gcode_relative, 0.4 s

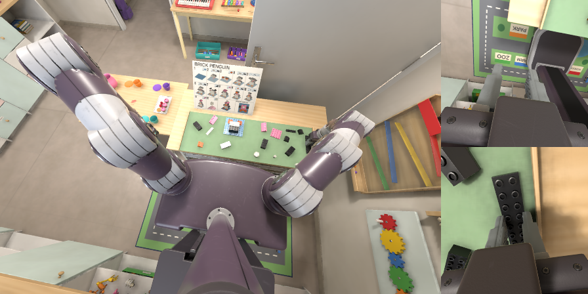R 444 -494 28, 0 1 -100, 1 -100 -1, 25. L 232 387 209, 0 0 -100, 0 -100 0, 36. Base. Camera -2 8 895, 36 6 -93, 16 -99 0

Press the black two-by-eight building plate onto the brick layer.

T1 G91 G1 X4.9 Y63.3 Z35.0 A-0.1 B-0.2 C14.2 S0.4
T2 G91 G1 X-0.1 Y-0.4 Z0.2
